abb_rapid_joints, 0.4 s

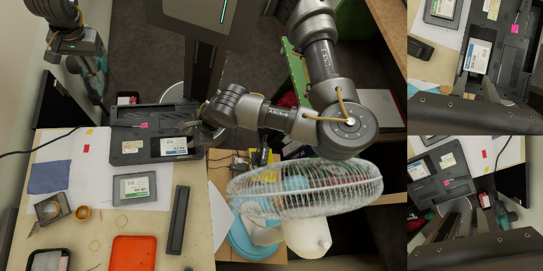R joints 128 37 -113 140 -67 20 -9, 372 -238 986, 0 0 -100, 34 -94 1, 10. L joints 92 26 -110 128 -56 -22 120, 415 94 815, 15 -31 -94, -91 -42 -1, 34. Torso joints 667. Base. Camera 681 157 1529, -38 -3 -92, -32 94 10
T_ROB_R: MoveAbsJ [128.4,36.7,-113.5,140.4,-67.4,19.6,-8.8], vmax, fine, tool0;
T_ROB_R: g_MoveTo 10.0;
T_ROB_L: MoveAbsJ [92.2,26.1,-110.4,128.3,-56.0,-21.5,120.4], vmax, fine, tool0;
T_ROB_L: g_MoveTo 33.8;
Set_torso [667.0];
Set_base [0.0,0.0,0.0];

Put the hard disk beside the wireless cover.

T_ROB_R: MoveAbsJ [128.4,36.7,-113.4,140.4,-67.5,19.8,-8.8], vmax, fine, tool0;
T_ROB_R: g_MoveTo 0.0;
T_ROB_L: MoveAbsJ [91.2,26.1,-111.1,127.5,-55.1,-22.4,119.2], vmax, fine, tool0;
Set_torso [674.8];
Set_base [0.2,0.0,0.0];
